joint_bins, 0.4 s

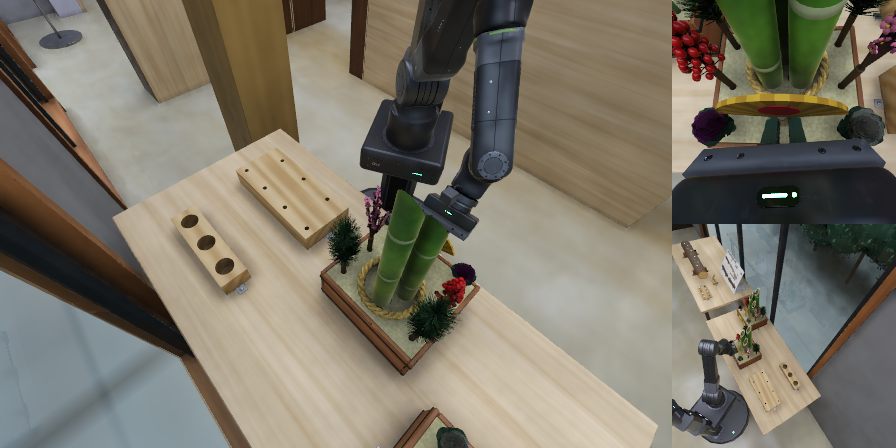R joints -25 35 105 112 -30 106, 497 114 152, 57 -25 -79, -40 -92 0, 11. Torso joints 452. Camera 880 38 736, -55 -19 -82, -33 95 0

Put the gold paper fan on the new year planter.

128 128 128 128 128 128 65 128
